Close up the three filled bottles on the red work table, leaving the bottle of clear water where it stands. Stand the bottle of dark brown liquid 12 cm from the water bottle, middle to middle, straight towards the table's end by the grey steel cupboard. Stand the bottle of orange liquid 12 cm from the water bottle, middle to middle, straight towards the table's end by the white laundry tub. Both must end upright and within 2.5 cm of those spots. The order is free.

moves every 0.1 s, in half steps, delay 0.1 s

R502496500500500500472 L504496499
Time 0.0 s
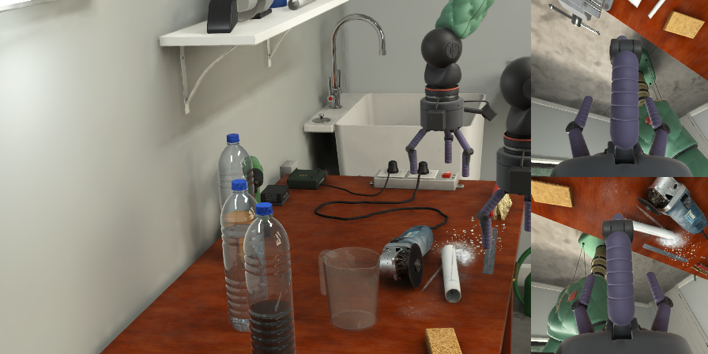C517 R581631674500600500439500579102e641509694 L592629565500600500438500579102e671529568

R493496507501502504500
R477494519502504508500
R453490540503510514500 L502496500
R428486557504514522500
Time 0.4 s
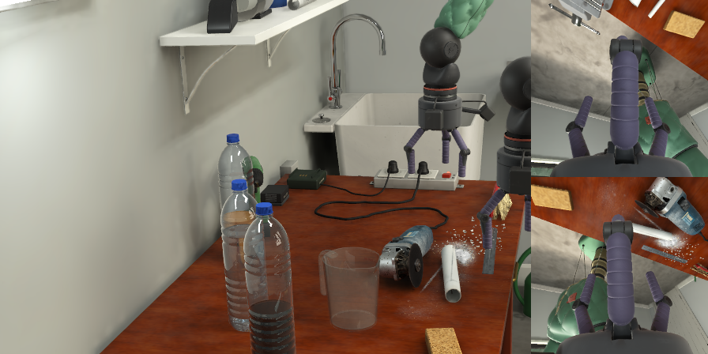C517 R579631675498600500439499580094e641509694 L592629565500600500438500579102e671529568

R407484574505518527500
R394482584508520531500
R390480591509522533500
R386478594509522535500
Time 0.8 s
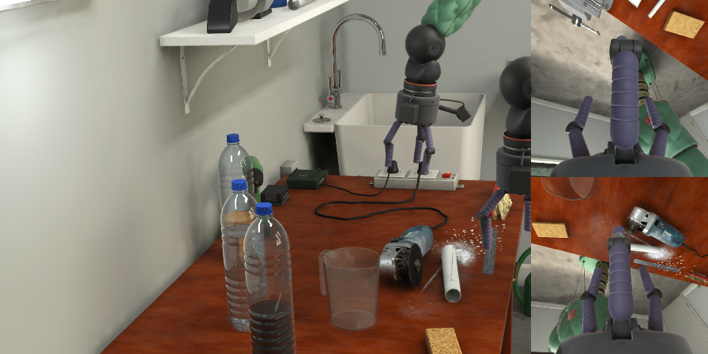C517 R565630686485599504448489585074e639510696 L592629565500600500438500579102e671529568

R384478594509522535500
R384478594509524535500
R384478594509524535500
R384478592509526537500
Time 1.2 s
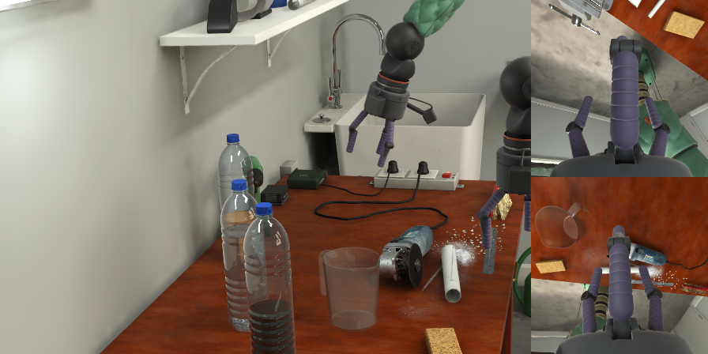C517 R546627700469594511462477590074e635513697 L592629565500600500438500579102e671529568

R384476592509526537500
R384476594509526537500
R384476594509526537500
R384476594509526535500
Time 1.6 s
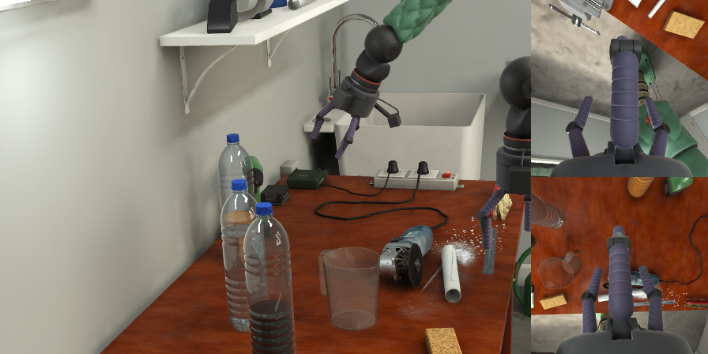C517 R528624715454586520479468592074e628518699 L592629565500600500438500579102e671529568

R384476594509524535500
R384476594509522535500
R386476594509520537500
R386476594509520537500
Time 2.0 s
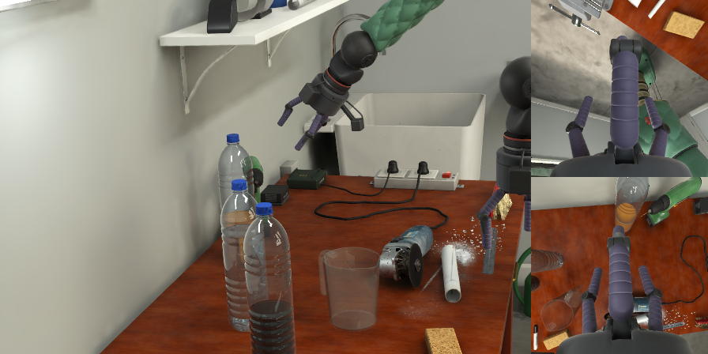C517 R509621729443576530498462592074e620527701 L592629565500600500438500579102e671529568

R392476591509518535500
R396476584509518533500
R412478570506514529500
R433482554505510524500
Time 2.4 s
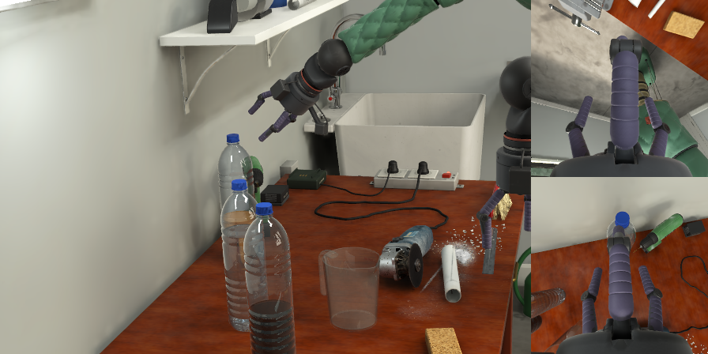C517 R492619743434564539514459590074e611539703 L592629565500600500438500579102e671529568

R458488535503506516500
R479490518
hold
hold
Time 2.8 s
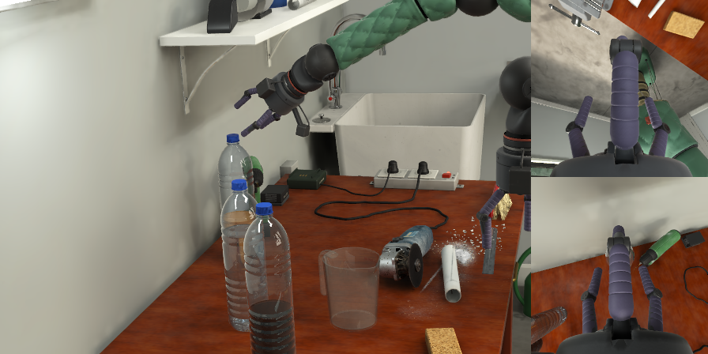C517 R485617748430558542520459589074e607547704 L592629565500600500438500579102e671529568

hold
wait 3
R506494499
R506490499
hold
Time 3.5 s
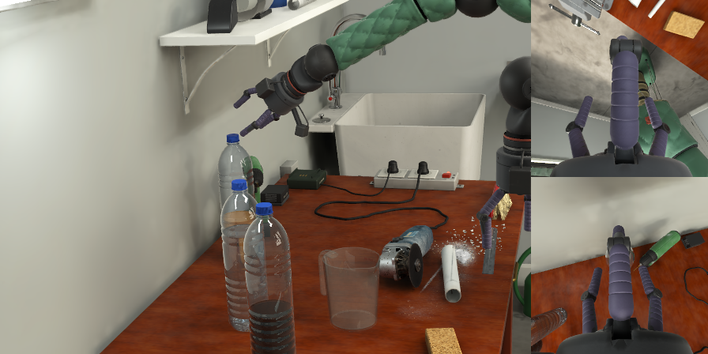C517 R484617749430557542520459589074e606548704 L592629565500600500438500579102e671529568

R505492497
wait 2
R504496499
hold
R502498502
R493506507
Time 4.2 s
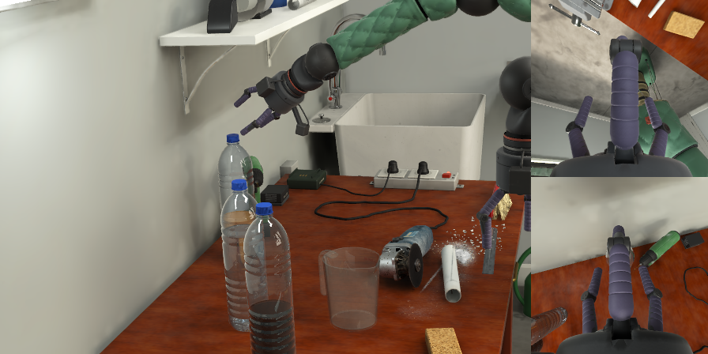C517 R485617748430557542520459589074e607547704 L592629565500600500438500579102e671529568

R480518514500502500500
R464532523500504500500
R455542529
R455542531
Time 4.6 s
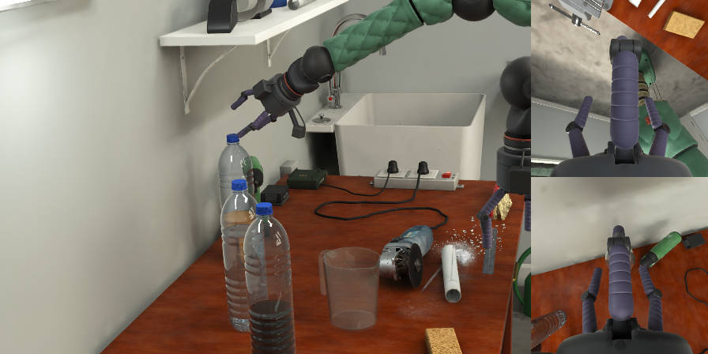C517 R482619750430558543521459589074e604551705 L592629565500600500438500579102e671529568

R461534528500500502460
R469524520500498502460
R478516514502496502460
R487508509502496502500
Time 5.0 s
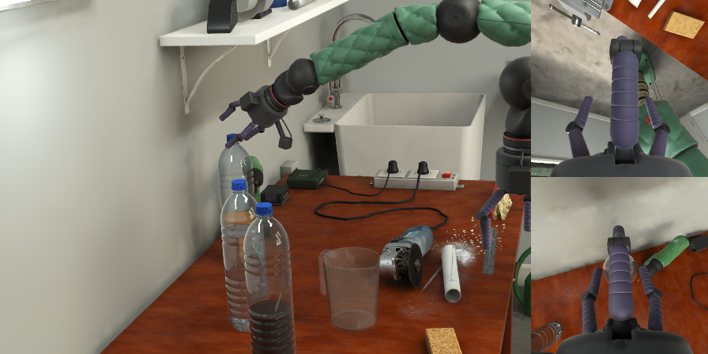C517 R475626755431558543521459589074e597561706 L591629565500600500438500579102e671529568

R495502503500496502460
R500498500500498502460
R504496499500498502464
hold
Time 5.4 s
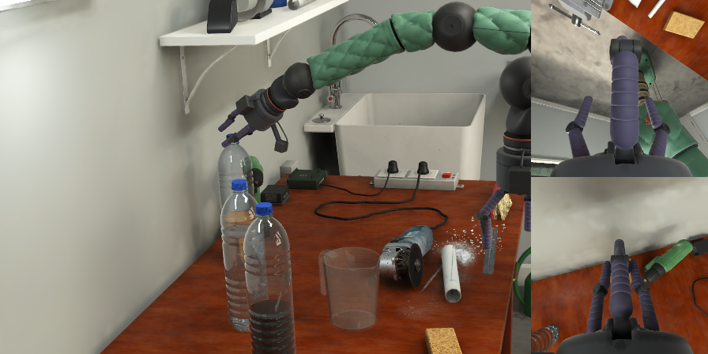C517 R473627756430557542520459589035e596565707 L592629565500600500438500579102e671529568

R504494499500500500500
R504484497
R503472495
R505458493
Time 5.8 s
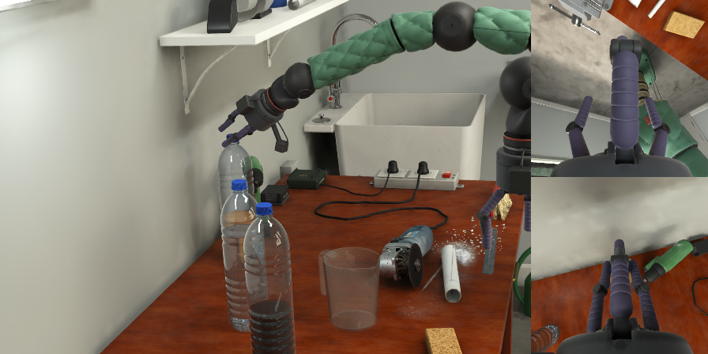C517 R473627756430557542520459589035e596565707 L592629565500600500438500579102e671529568

R507444493
R509444492
R509454492
L504498499
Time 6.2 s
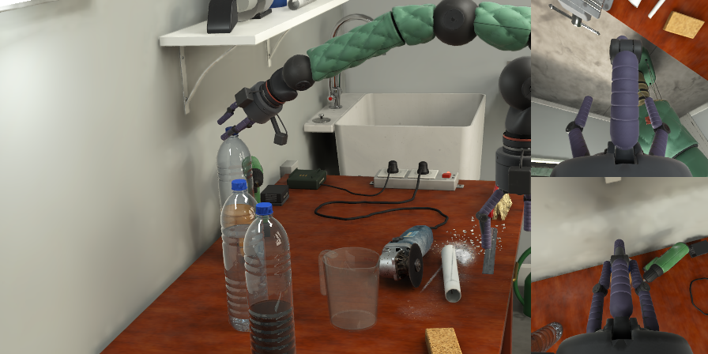C517 R473622755430557542520459589035e597561706 L591629565500600500438500579102e671529568

hold
R506488499
hold
hold
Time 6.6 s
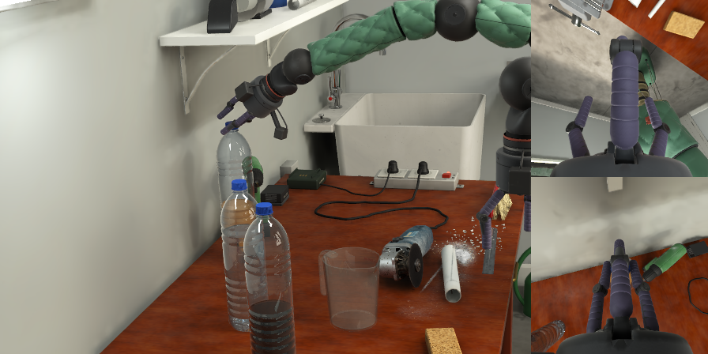C517 R473620754430557542520459589035e597559706 L591629565500600500438500579102e671529568

hold
hold
hold
R508490498
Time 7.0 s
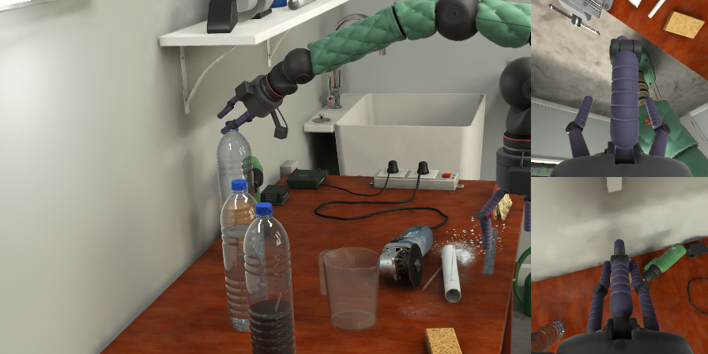C517 R473619754430557542520459589035e597559706 L592629565500600500438500579102e671529568

hold
hold
hold
R507490495
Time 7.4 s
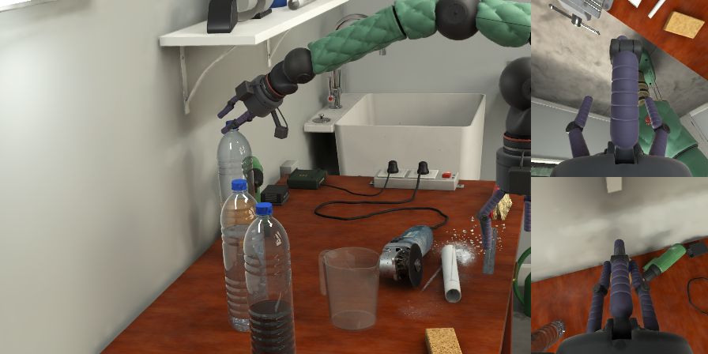C517 R473619755430557542520459589035e598559706 L591629565500600500438500579102e671529568

R509486482
R513480463
R520476435500496500500
R527476411500490500500
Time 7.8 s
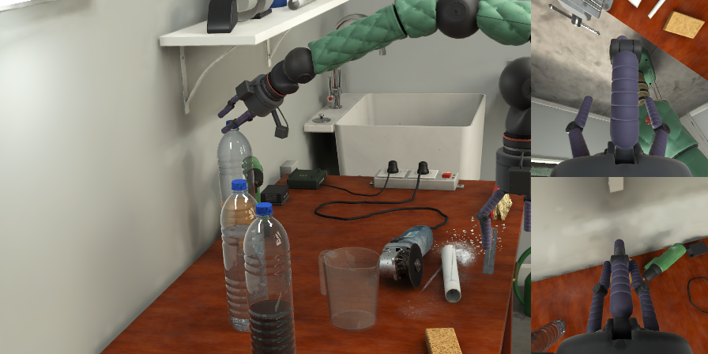C517 R473619753430557542520459589035e598557705 L591629565500600500438500579102e671529568

R533480387498486500500
R536486373498482500500e532448465
R536490362498480500500e529452464
R537494358500480500500e529458462
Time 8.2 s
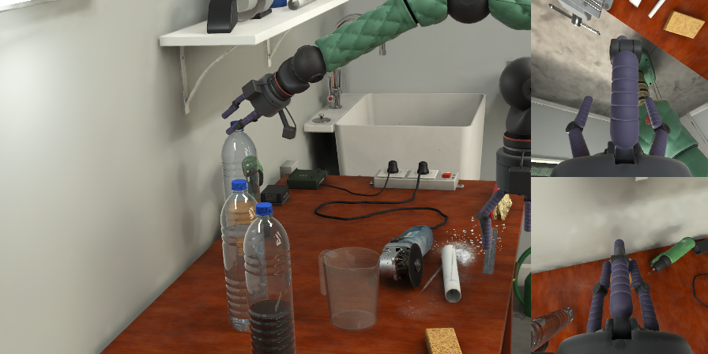C517 R477616738427557538514459590035e603549701 L592629565500600500438500579102e671529568

R537494356500478500500e527470460
R539496356500478500500e529476460
R539496358500478500500
R538500362500478500500
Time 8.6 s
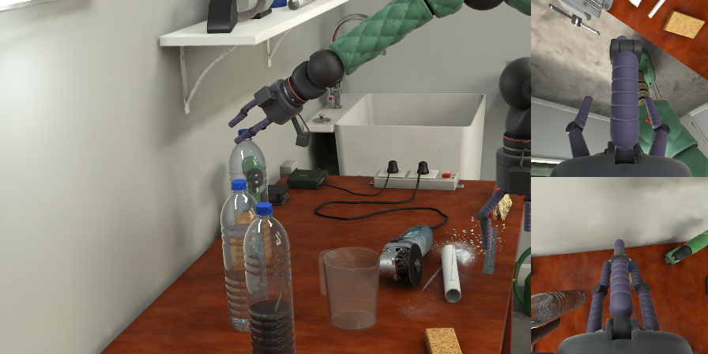C517 R482616716423557529504459591035e608543695 L591629565500600500438500579102e671529568

R534514375500480500500
R528526395500484500500
R522540424
R515548452
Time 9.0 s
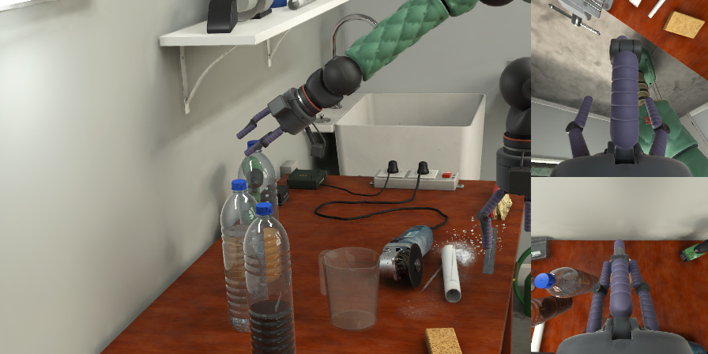C517 R487618696421557521495459591035e613541689 L592629565500600500438500579102e671529568

R509542476
R506534491500500500538
R505520497
hold
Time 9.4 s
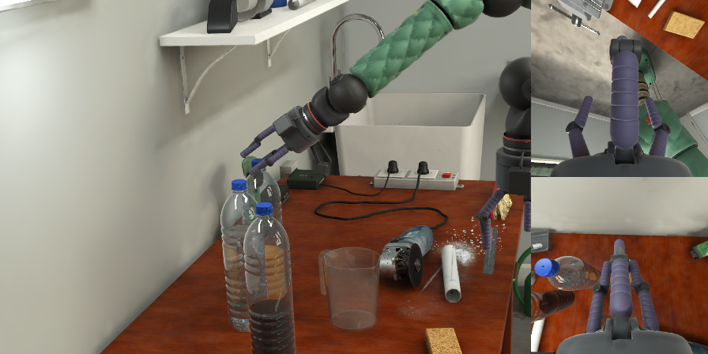C517 R488626690420557519493459591035e613547687 L591629565500600500438500579102e671529568

hold
hold
hold
hold
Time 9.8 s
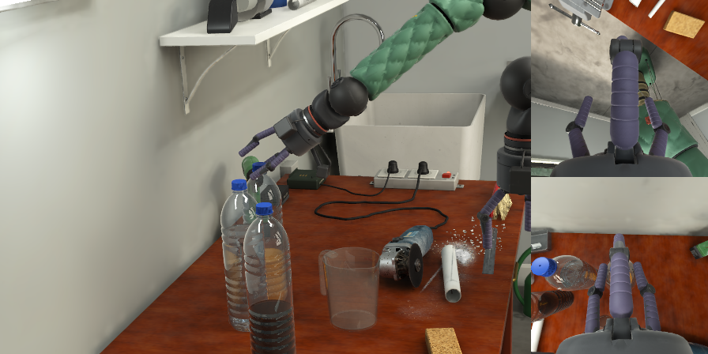C517 R488627690420557520493459591061e613547687 L592629565500600500438500579102e671529568

hold
hold
hold
hold
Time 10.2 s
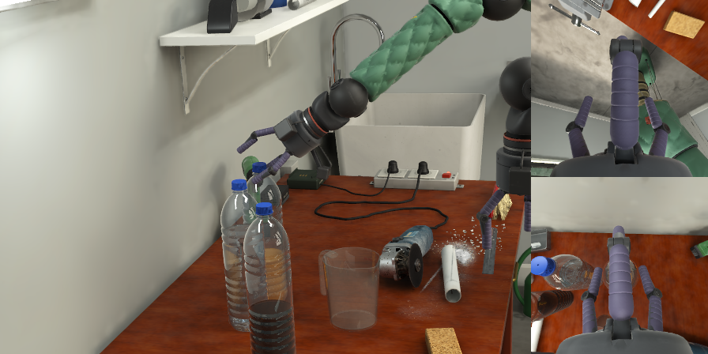C517 R488628690421557520493459591073e612548687 L592629565500600500438500579102e671529568

hold
R502498500
hold
hold
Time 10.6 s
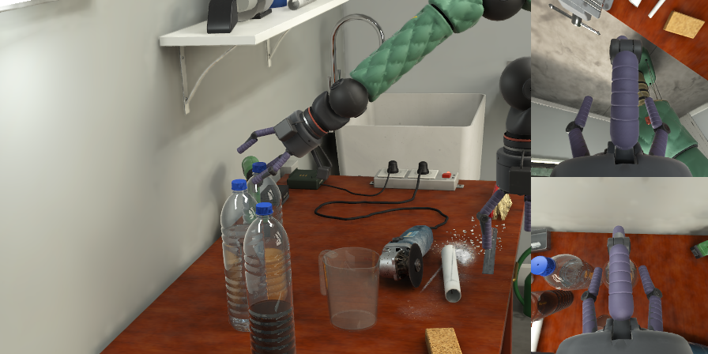C517 R488628690421557520493459591073e612548687 L592629565500600500438500579102e671529568

hold
hold
R516484497
R529472492
R544458485500496500500
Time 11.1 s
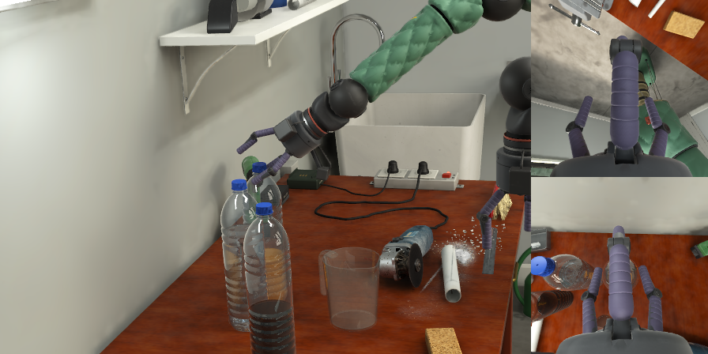C517 R489628690421558520493459591073e612548687 L592629565500600500438500579102e671529568

R551450478500494498500
R550454453499488496500
R543460428499484494500
R533470400500478492500
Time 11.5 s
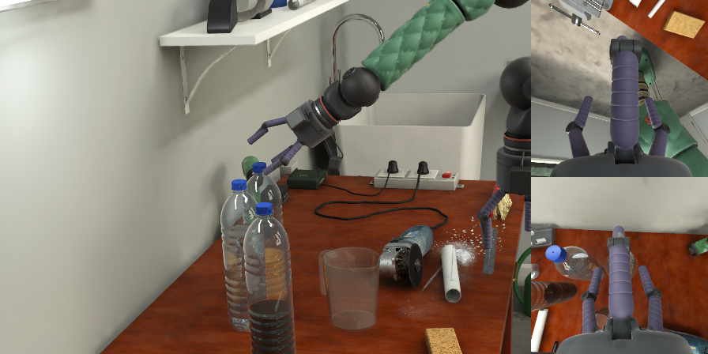C517 R495622687420558517490459591073e619541687 L592629565500600500438500579102e671529568

R523478381500476490500
R519482368500472490500
R515486360500472490500
R513488359500472490500
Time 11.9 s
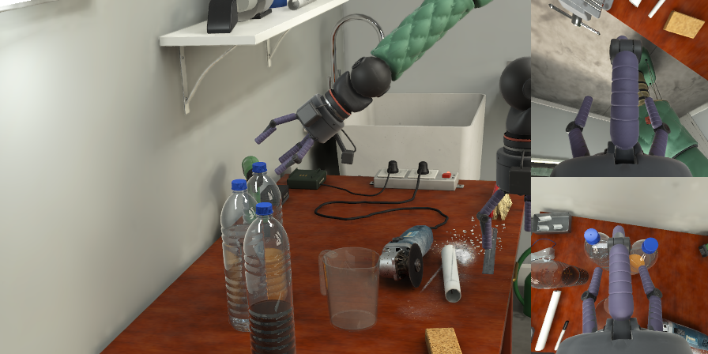C517 R499618670422562508477460589073e620535684 L592629565500600500438500579102e671529568

R513488359500472490500
R513490359500472490500
R513490361498474490500
R513490371498476490500
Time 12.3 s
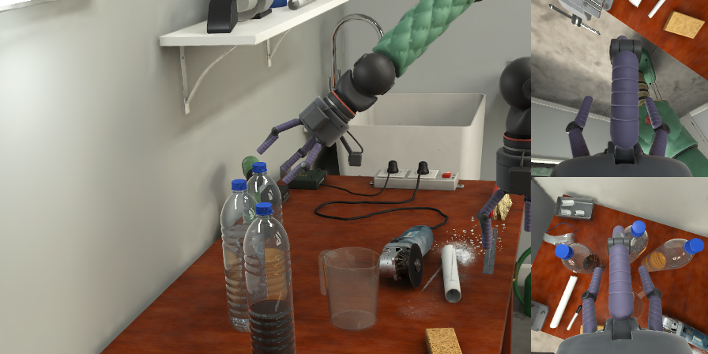C517 R501617649425566497462461584073e617532679 L592629565500600500439500579102e671529568

R512490384498478492500
R510490408499482494500
R509492433499486496500
R506494460
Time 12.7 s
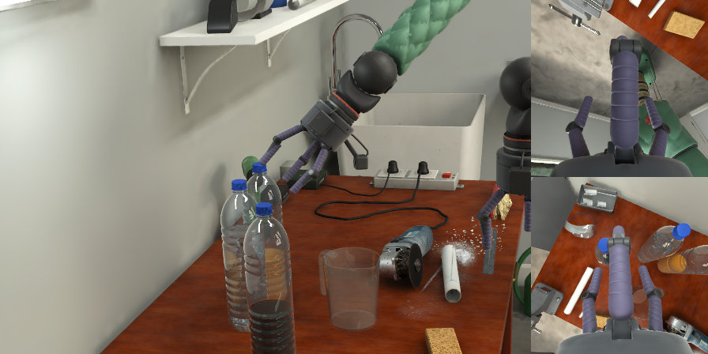C517 R503616630429570488451464579073e614530673 L592629565500600500438500579102e671529568

R506496480500496498500
R504496491
hold
hold
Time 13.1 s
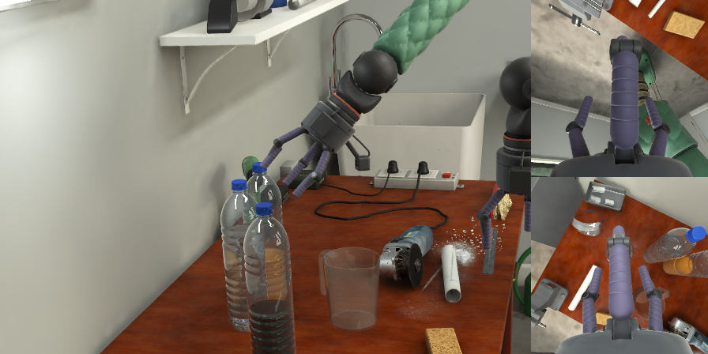C517 R503616625431571485447465577073e613530671 L592629565500600500438500579102e671529568

hold
R493506497
R481518496
R466534494500502500500
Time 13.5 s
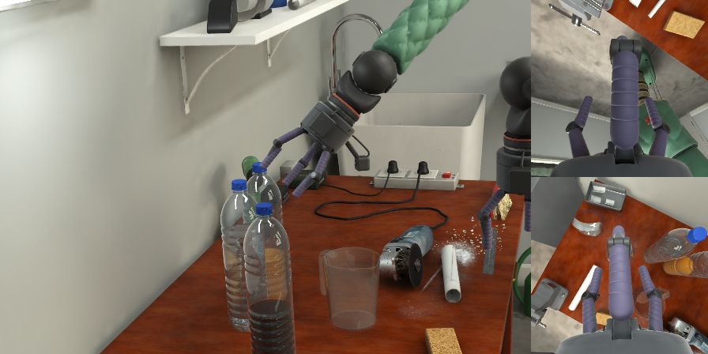C517 R502616625431571485447465577073e613530671 L592629565500600500438500579102e671529568

R456544492500504500500
R453544491
R458542492500504502460
R466532493500504502460
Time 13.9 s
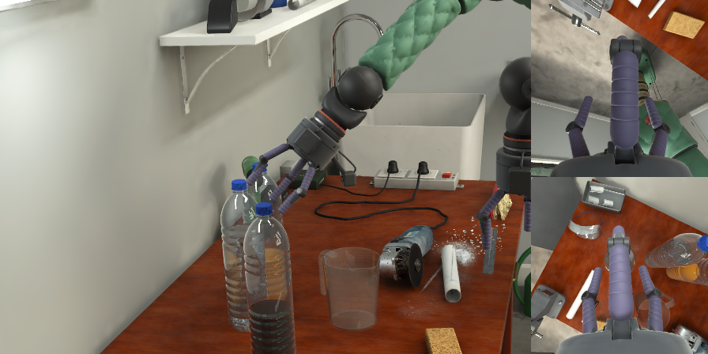C517 R496623623431571486448465578073e607536668 L591629565500600500438500579102e671529568

R475524495500504502460
R485514495
hold
R500498498500500500460
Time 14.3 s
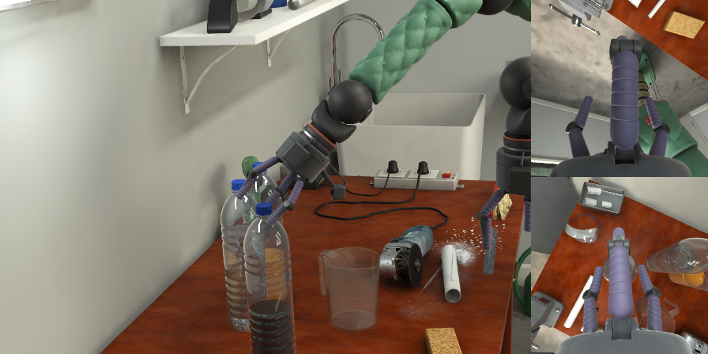C517 R491628622430571488450465579062e603542666 L592629565500600500438500579102e671529568

R502496500500500500460
R504496499500500500464
R504494499
R502484500
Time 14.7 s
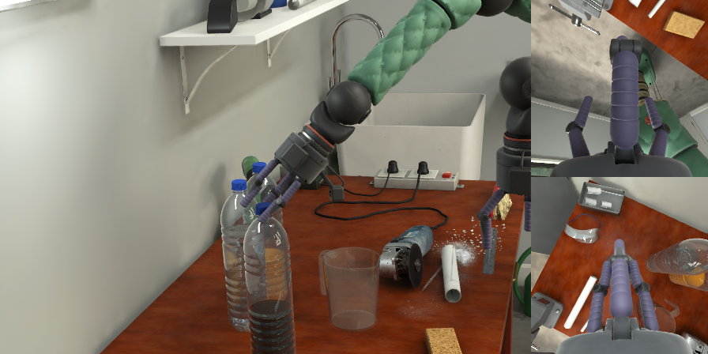C517 R491628622430571488450465579035e602543665 L592629565500600500438500579102e671529568

R502472500500498500500
R498458502
R498446502
R498446502
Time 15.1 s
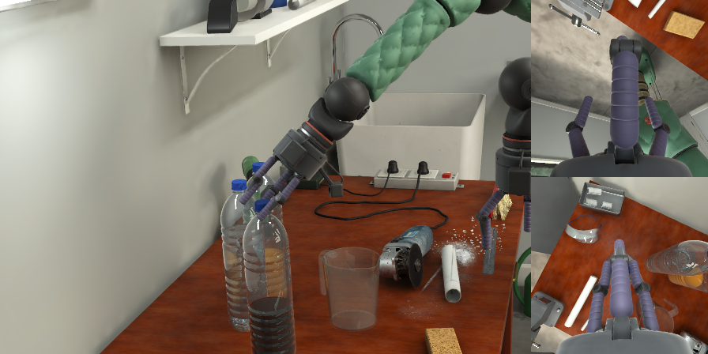C517 R490626622431571487449465579035e602542666 L591629565500600500438500579102e671529568

R502456502
R502468502
hold
hold
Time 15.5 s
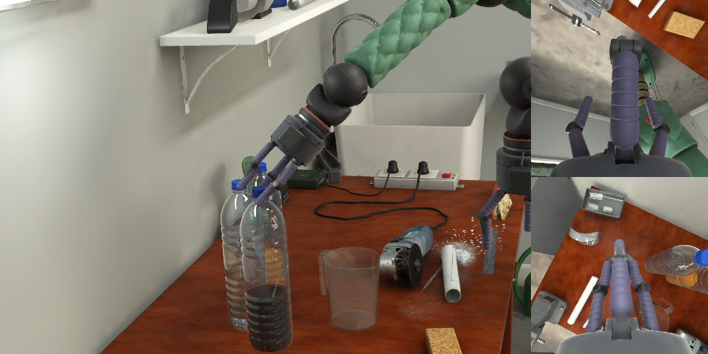C517 R490620623431571487449465579035e603538666 L592629565500600500438500579102e671529568

hold
hold
hold
R493486505
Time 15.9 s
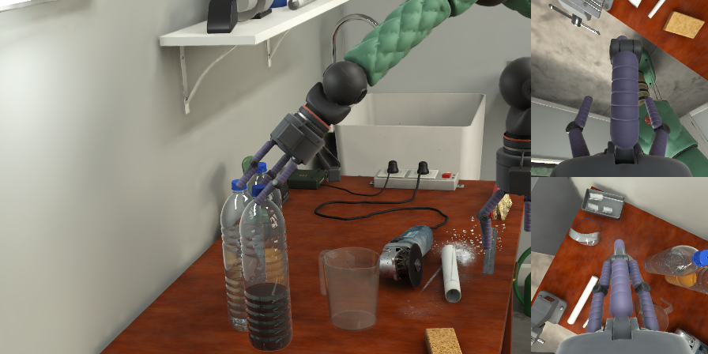C517 R490620623431571487449465579035e603538666 L591629565500600500438500579102e671529568

R476480513500502502500
R454476525500504502500
R435476533500506502500
R428486537500508502500
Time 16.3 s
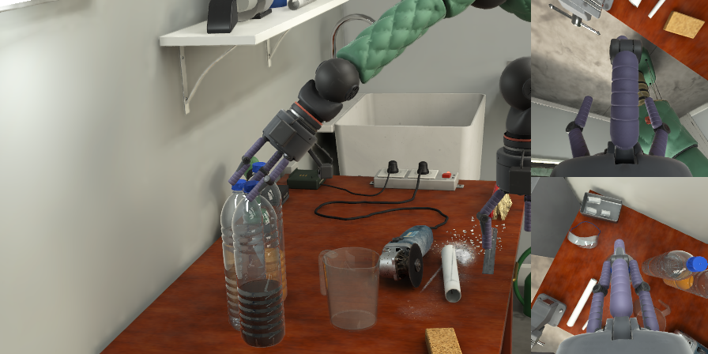C517 R485618625430571488450465579035e602539666 L592629565500600500438500579102e671529568

R426498537500508502500
R437514533500508502500
R450528526500508502500
R467536517
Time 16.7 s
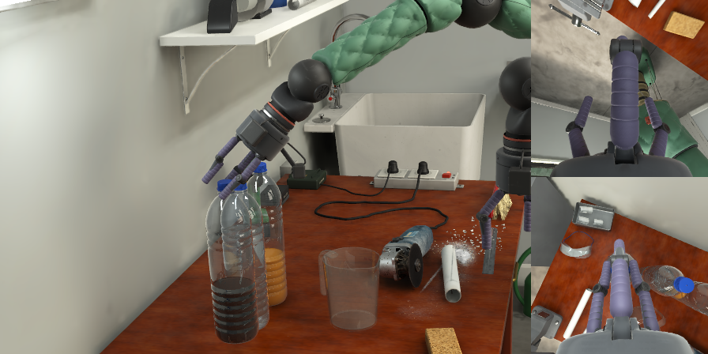C517 R473619630430571491453464581035e596547665 L591629565500600500438500579102e671529568

R484540511500506500500
R495534507
R500528502500504500538
R504516499
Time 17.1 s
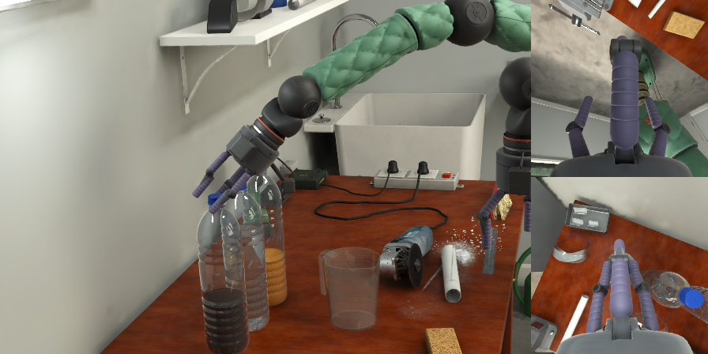C517 R469626632430571493456464582035e592555664 L591629565500600500438500579102e671529568

R504506499
hold
hold
hold
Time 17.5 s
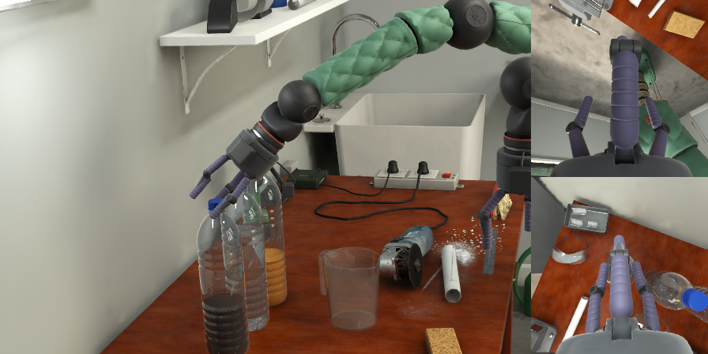C517 R469627632429570493457464583055e592557663 L592629565500600500438500579102e671529568

hold
hold
hold
hold
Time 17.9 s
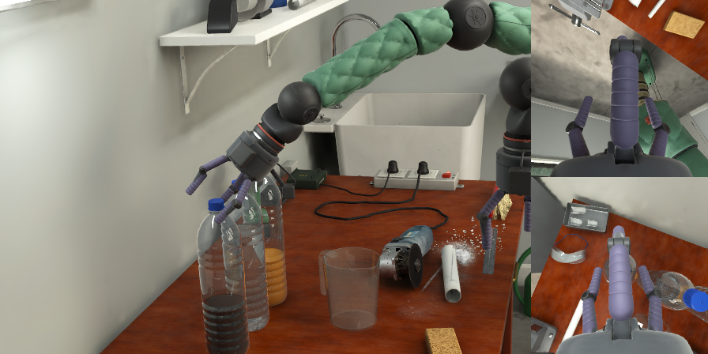C517 R469628632430571493457464583073e592557663 L592629565500600500438500579102e671529568

hold
R518482500
R535464501
R556434503500498500500
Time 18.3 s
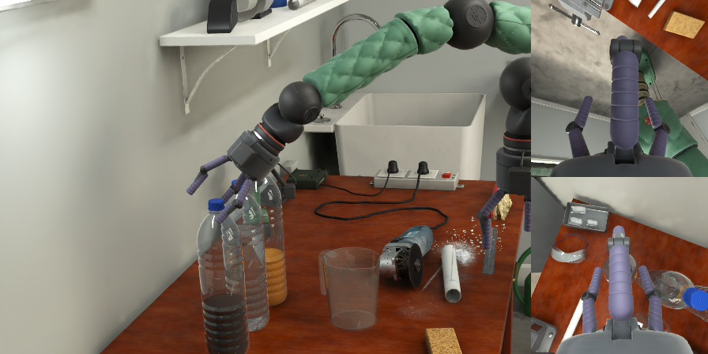C517 R470628632430571494457464583073e592557663 L591629565500600500438500579102e671529568

R570410504500496500500
R575394506500494500500
R573394506500492500500
R560408504500492500500
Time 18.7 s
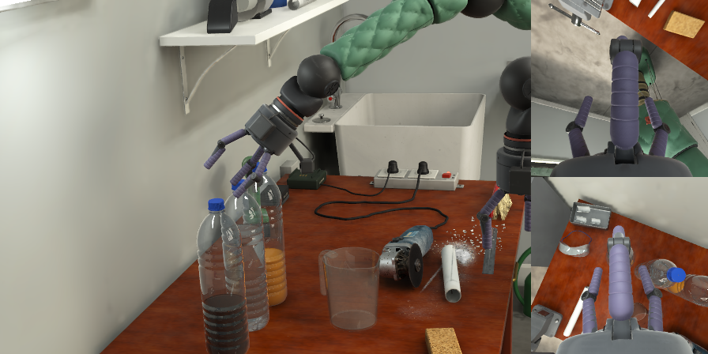C517 R479615633429570492455464582073e599543667 L592629565500600500438500579102e671529568

R545430503500492498500
R529456500
hold
hold
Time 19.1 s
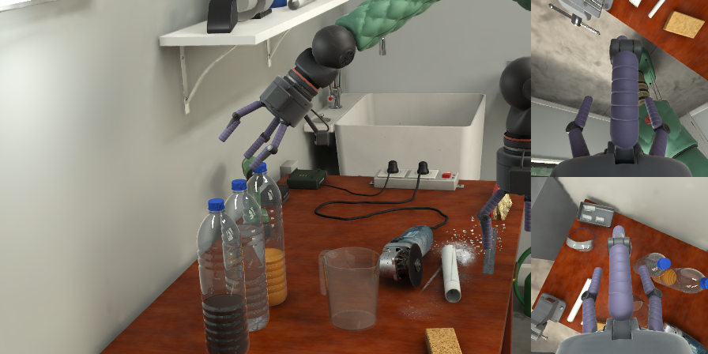C517 R486605634430571489452465580073e606533671 L592629565500600500438500579102e671529568

hold
hold
hold
hold
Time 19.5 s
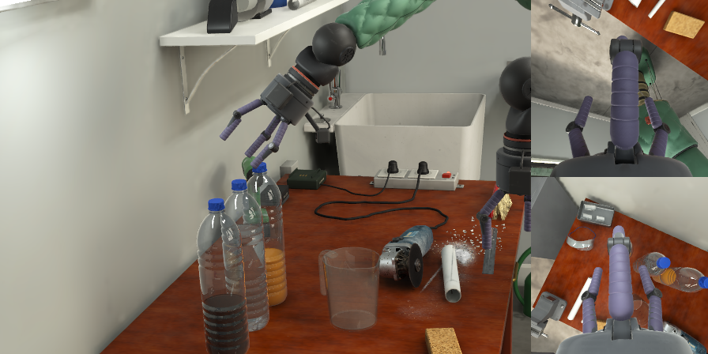C517 R486604634430571489451465580073e606532672 L592629565500600500438500579102e671529568

hold
hold
hold
hold
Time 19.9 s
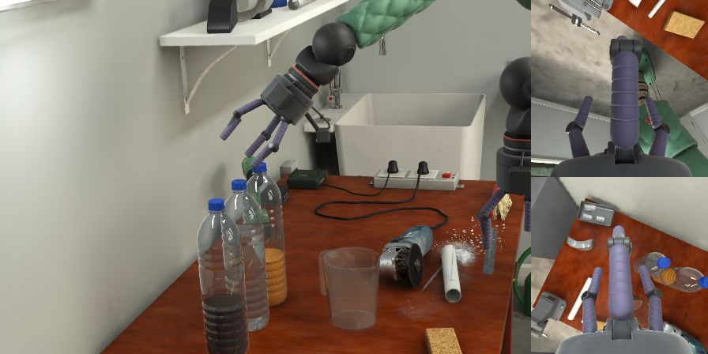C517 R486604634430571489451465580073e606532672 L592629565500600500438500579102e671529568

hold
hold
hold
hold
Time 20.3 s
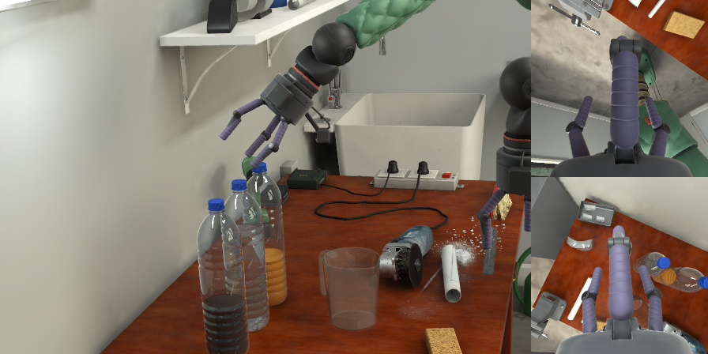C517 R486604634430571489451465580073e606532672 L592629565500600500438500579102e671529568

done
